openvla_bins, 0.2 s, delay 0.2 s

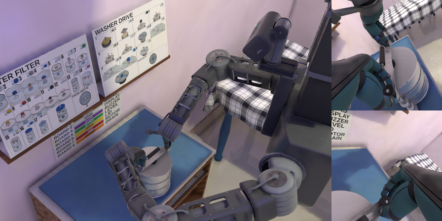R 8 140 1597, -7 72 69, 19 -67 72, 20, tips 15 29 125, 24 63 125, 6 65 126, -10 43 56. L -114 232 1486, -7 72 69, -43 60 -67, 21, tips 15 -29 125, 24 -65 125, 6 -64 126, -10 -43 56. Base. Camera 1390, 7 -73 -68

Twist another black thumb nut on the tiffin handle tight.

128 128 128 132 88 90 88 128 126 128 128 131 128 128 129 128 129 128 132 128 129 128 131 89 92 80 128 128 128 128 128 128 128 128 128 128 128 128 128 128 128
